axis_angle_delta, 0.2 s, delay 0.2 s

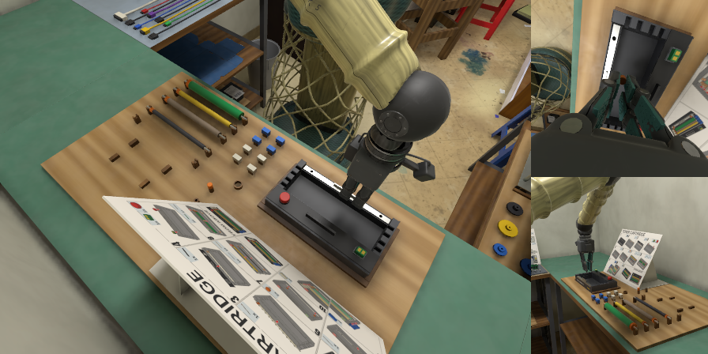R 671 319 108, 0 0 -100, 99 -17 0, 11. Camera 986 290 585, -45 -26 -85, -51 86 1

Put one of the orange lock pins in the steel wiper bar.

position: -1.9 5.4 -2.5; rotation: 0.41 0.14 0.90 1.1; gripper: 0.0
